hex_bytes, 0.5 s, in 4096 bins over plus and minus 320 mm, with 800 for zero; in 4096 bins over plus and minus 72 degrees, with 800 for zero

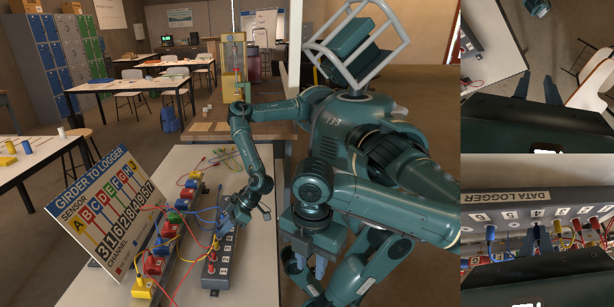R -68 603 706, -64 77 -9, 14 1 -99, 13. L 131 447 405, 6 100 7, 74 0 -67, 29. Base. Camera 672, -3 42 91, 100 6 0

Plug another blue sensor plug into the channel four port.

8527F7855800800800FFF800800800800800800BD8800800800
